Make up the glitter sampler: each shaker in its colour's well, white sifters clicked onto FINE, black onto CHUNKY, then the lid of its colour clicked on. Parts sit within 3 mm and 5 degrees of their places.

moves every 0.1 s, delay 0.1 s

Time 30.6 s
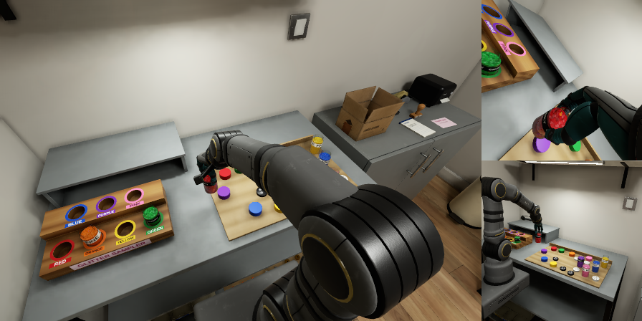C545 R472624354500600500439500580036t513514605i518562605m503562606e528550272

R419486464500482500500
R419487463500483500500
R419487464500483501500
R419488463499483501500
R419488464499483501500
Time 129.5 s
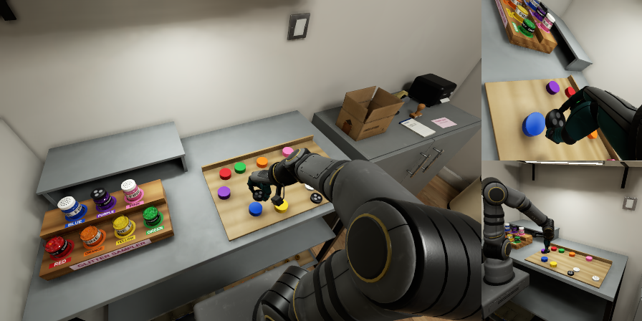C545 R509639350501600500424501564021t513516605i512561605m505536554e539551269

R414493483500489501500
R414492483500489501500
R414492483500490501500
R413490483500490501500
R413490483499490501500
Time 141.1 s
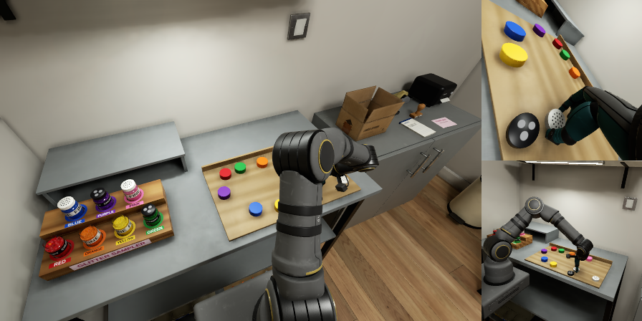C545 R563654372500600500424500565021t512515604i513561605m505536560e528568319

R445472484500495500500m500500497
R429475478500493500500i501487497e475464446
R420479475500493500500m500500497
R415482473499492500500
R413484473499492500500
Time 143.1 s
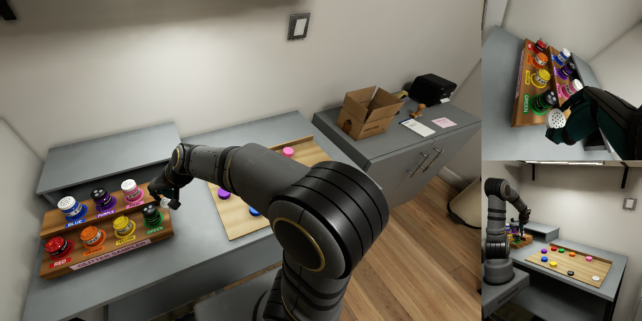C545 R443630336501600500405501533021t513516604i513561605m505537553e517551280

R426499477500494501500
R442507482500495501500
R458513487500496501500
R476513493
hold
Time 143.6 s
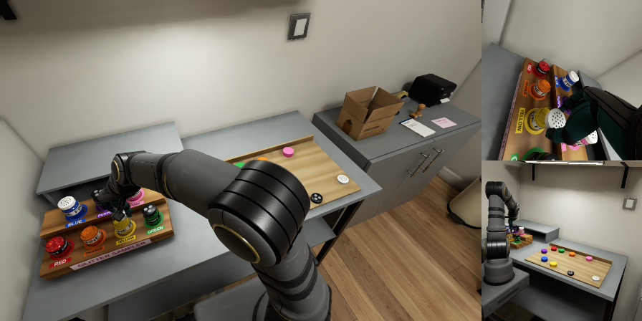C545 R419631329501600500403501526021t513516604i513561605m505537553e504555283

R496504499
hold
hold
hold
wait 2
R501499501t503514497
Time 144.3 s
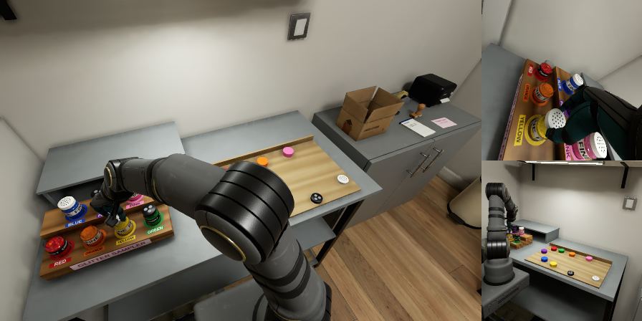C545 R417633328500600500403500525021t513516604i513561605m505537553e503555284

R502499501
hold
hold
R501499501
hold
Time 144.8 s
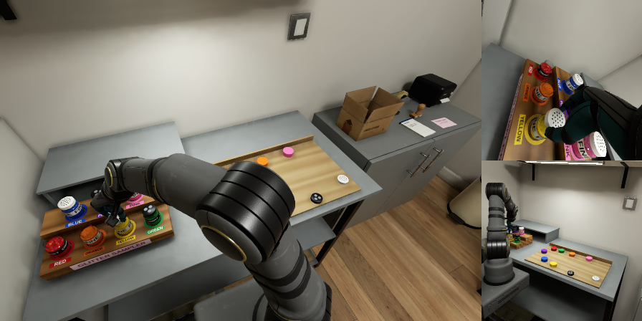C545 R418633328500600500403500525021t515516604i513561605m505537553e503555284

Rt500514497
hold
R501500501
R502501502
R502503502e497501498
R502505502
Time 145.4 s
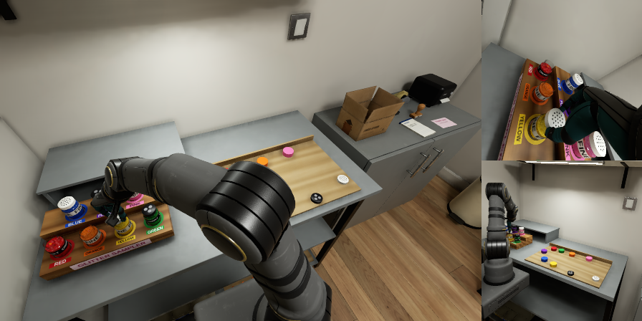C545 R418633328500600500403500525021t514516604i513561605m505537553e503555284

R501507501
R501507501
R501507501
hold
hold
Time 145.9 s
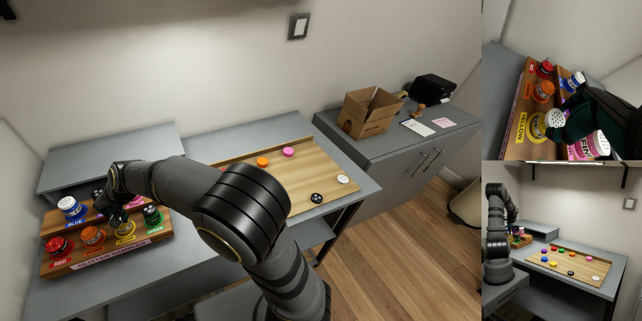C545 R418636329500600500403500525021t514516604i513561605m505537553e502556284

hold
Rt499514497
hold
R501500501
Rt501509499i501491499
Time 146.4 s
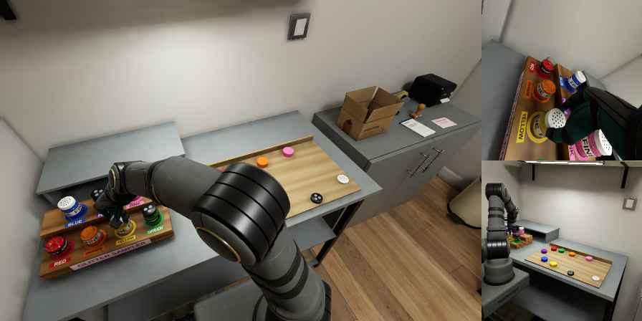C545 R418636328500600500403500525021t513516604i513561605m505537553e502556284

Rt501502500i500498500
Rt501499500i500501500
Rt500499500i500501500
Rt500498500i500502500
Rt500498500i500502500
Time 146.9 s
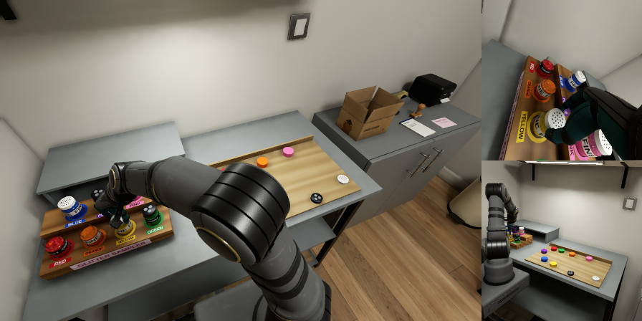C545 R418636329500600500403500525024t513514604i513564605m505537553e502556284

Rt500496500i500503500
Rt500497500m500500502
Ri500502500m500500505
hold
R501497500t500499500i500502500m500500505
R501491500i500502500m500500505
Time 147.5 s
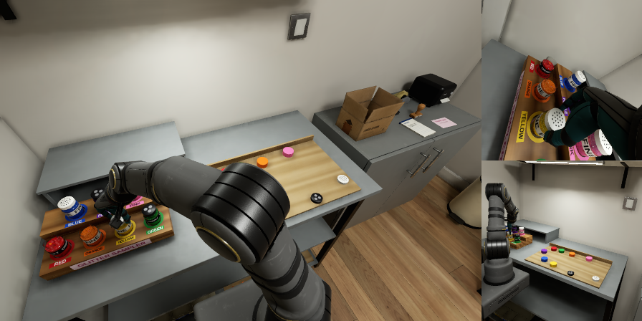C545 R418636329500600500403500525029t513511604i513567605m505537557e502556284

R501485500m500499504
R504484500
R509488499
R517494496
R523500494
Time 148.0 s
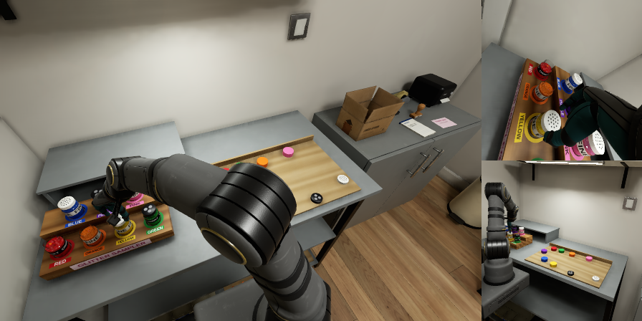C545 R419632328500600500403500525030t513510604i513569605m505536562e505554282

R520503495
R515507497
R508511499
R504515500
R502516500
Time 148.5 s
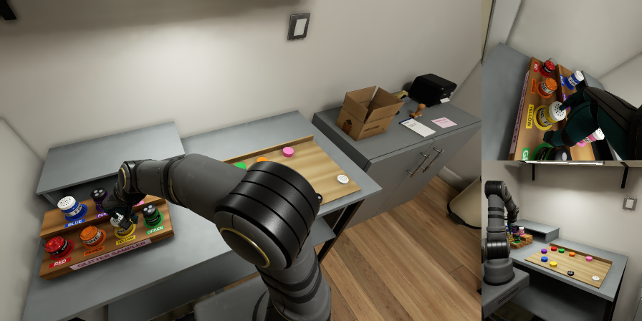C545 R425634327500600500403500525030t513510604i513569605m505536562e508553282

R502518500
R501517501
R501517501
hold
hold
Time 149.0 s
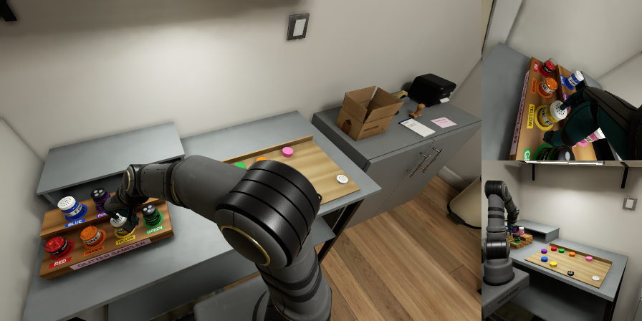C545 R424633327496600501403496524030t513510604i512569605m505536562e508551283

hold
R502504501
R504494501t500498500i501502502
R514488505498501495500
R529485511499504496500
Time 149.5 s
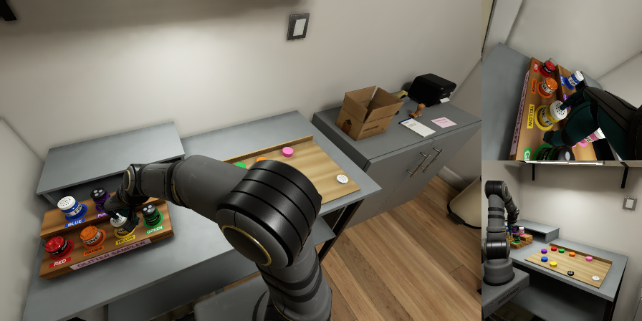C545 R425634327498600501403498525032t513509604i513571606m505536562e509553282

R549486518499508498500
R567491525500513499500i499500499
R579497528500516500500
R585501530500518500500
R587504529499519499500
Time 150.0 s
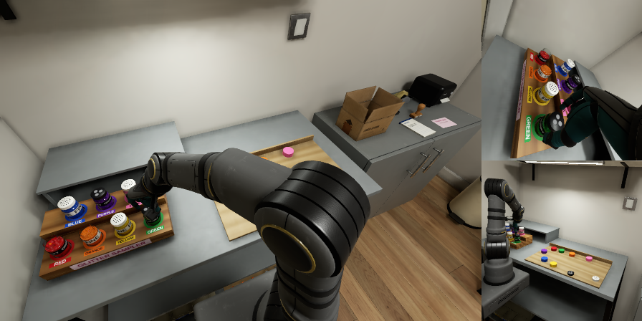C545 R445630334499600500407499537033t513508604i513571606m505536562e524550278

R588506529499519499500
R588507528500519499500
R589508528500519499500
R589509527500519499500e529505483
R589510526500520499500e524505485
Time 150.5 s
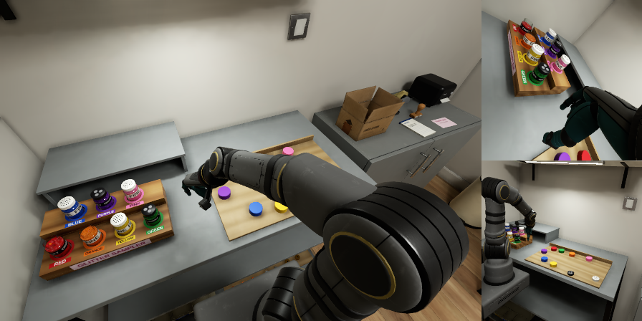C545 R477632344500600500419500558033t513508604i512571605m505536562e538551271

R589511525500520499500e519504488
R590512524500520499500e513503491
R590513523500520499500
R591514522500519499500
R591514521500520499500
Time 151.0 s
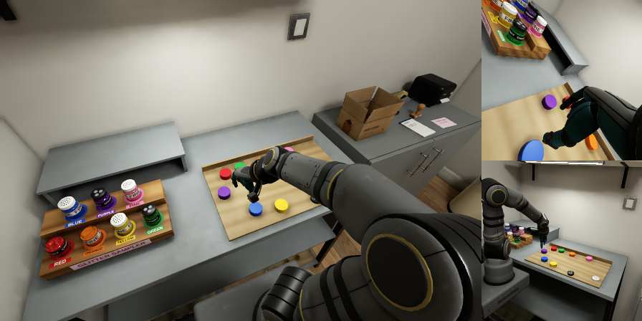C545 R510637353500600500436500576033t513508604i512571605m505536562e544552268

R591514520500519499500
R592513517500520499500
R592513515500519499500
R589512511500519499500
R583512507500517498500
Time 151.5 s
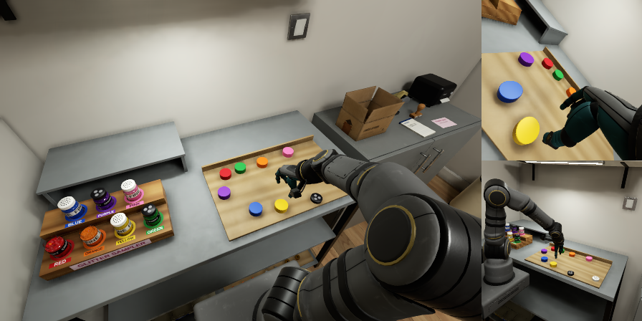C545 R543642359499600499456500590033t513508604i512571605m505536562e546553273

R568515503500515498500
R551518501500512498500
R531516500
R517511501
hold
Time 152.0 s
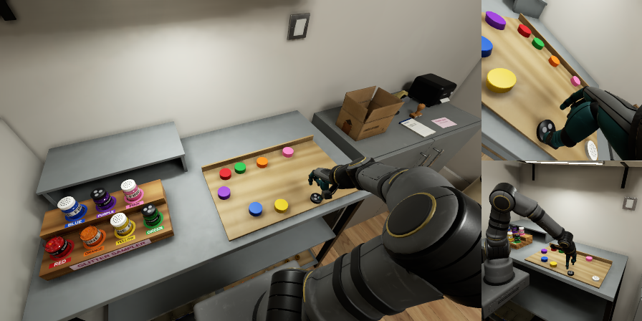C545 R565647360500600500471500596033t513508604i512571605m505536562e554556275

R502502501
hold
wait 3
R499500500
R498500500
hold
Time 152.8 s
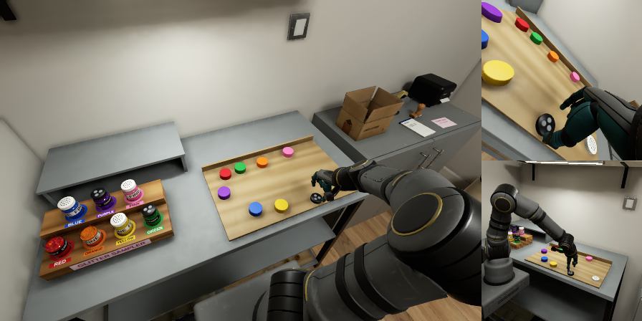C545 R566648360500600500472501596033t513508604i512571605m505536562e555556275

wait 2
R500500501
hold
R500502501
R500511500
R501520500
R501523500
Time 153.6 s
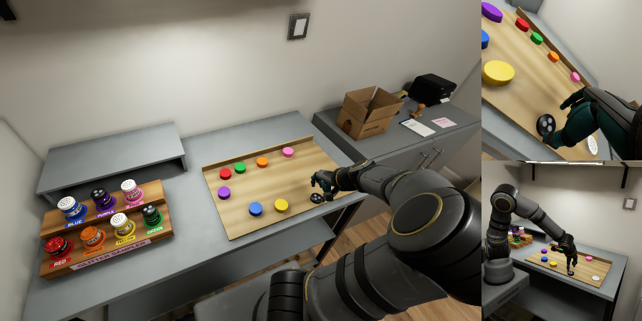C545 R565649360500600500472500596033t513508604i512571605m505536562e556557276

R501521500
R500514500
R499507500500500500500t499503500i500497500
Rt499509500i500492500
R500499501t499512500i500488500
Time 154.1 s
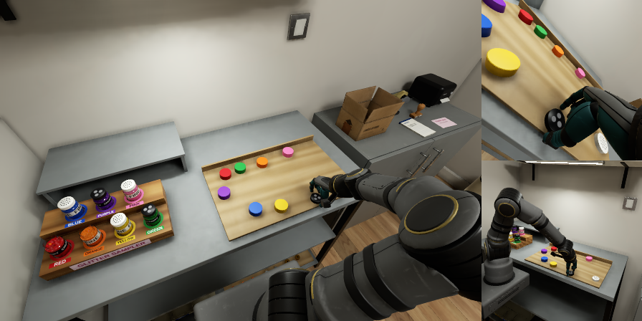C545 R566656359500600500472500596031t513509604i512570605m505536562e560559277

R500499501t500511500i500488500
Rt501510500i501488500
Rt501503499i501496499
R498499501t501508498i502491498m500500498
R490492500t501513496i502487496m500500497
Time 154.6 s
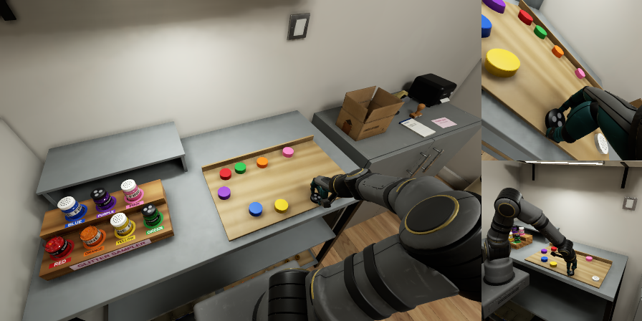C545 R566655359500600500472500596021t512516605i512563606m505536562e560559277

R479484500500498500500t501513497
R459479498500495500500t501515497i501486497m500500497
R440479497500491500500m500500497
R425481496500488500500
R416483495500486500500
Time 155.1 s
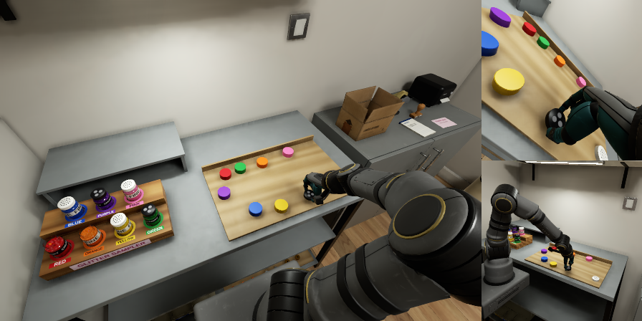C545 R554649359500600500467500594020t512517604i512562605m506536557e551554274

R412484494500485501500m500500497
R411484493500485501500
R410484491500485501500
R410483490500485501500
R409484488500484500500m500501499
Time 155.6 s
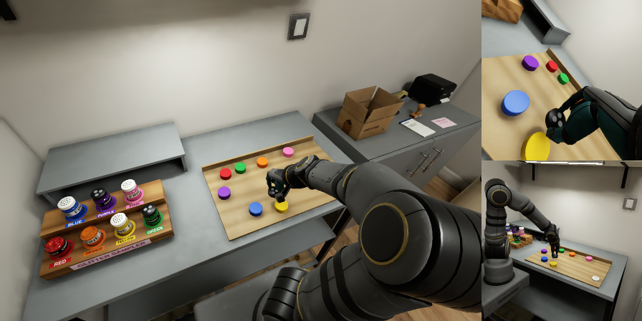C545 R522643357500600500451500587020t512517604i512562605m506536554e541551272

R410483487500484501500
R410483486500484501500
R410482485500484501500
R410482483500484501500
R410483480500484501500
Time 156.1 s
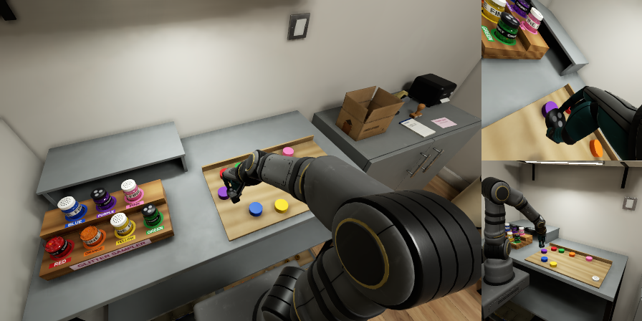C545 R489638352501600500434501575021t512517604i512562605m506537553e534550274

R410484478500484501500
R411485476500485501500
R411486475500485501500
R412487473500485501500
R413489471500484501500
